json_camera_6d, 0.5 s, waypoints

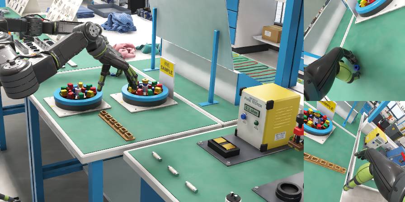R -122 -49 1538, -3 92 39, 93 -11 35, 96, tips 15 -12 123, 21 106 124, 4 106 125, -13 107 122, -28 104 102. L -190 -137 2216, -3 92 38, -94 -16 31, 32, tips 15 -23 124, 24 -70 125, 7 -71 125, -10 -40 66, -22 -39 60. Base. Camera 733, 3 -92 -38
{"right": {"position": [-0.122, -0.049, 1.538], "rotation": [-0.364, -0.370, 0.855, 0.931, -0.114, 0.347], "gripper": 0.096, "thumb": [0.015, -0.012, 0.123], "index": [0.021, 0.106, 0.124], "middle": [0.004, 0.106, 0.125], "ring": [-0.013, 0.107, 0.122], "little": [-0.028, 0.104, 0.102]}, "left": {"position": [-0.190, -0.137, 2.216], "rotation": [-0.343, 0.350, -0.872, -0.939, -0.157, 0.306], "gripper": 0.032, "thumb": [0.015, -0.023, 0.124], "index": [0.024, -0.070, 0.125], "middle": [0.007, -0.071, 0.125], "ring": [-0.010, -0.040, 0.066], "little": [-0.022, -0.039, 0.060]}, "base": [0.000, 0.000, 0.000]}

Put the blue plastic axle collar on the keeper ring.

{"right": {"position": [-0.121, -0.049, 1.539], "rotation": [-0.364, -0.370, 0.855, 0.931, -0.114, 0.347], "gripper": 0.096, "thumb": [0.015, -0.012, 0.123], "index": [0.021, 0.106, 0.124], "middle": [0.004, 0.106, 0.125], "ring": [-0.013, 0.107, 0.122], "little": [-0.028, 0.104, 0.102]}, "left": {"position": [-0.191, -0.135, 2.217], "rotation": [-0.342, 0.350, -0.872, -0.939, -0.160, 0.304], "gripper": 0.022, "thumb": [0.015, -0.029, 0.124], "index": [0.024, -0.064, 0.125], "middle": [0.007, -0.064, 0.125], "ring": [-0.010, -0.040, 0.066], "little": [-0.021, -0.039, 0.059]}, "base": [0.000, 0.000, 0.000]}
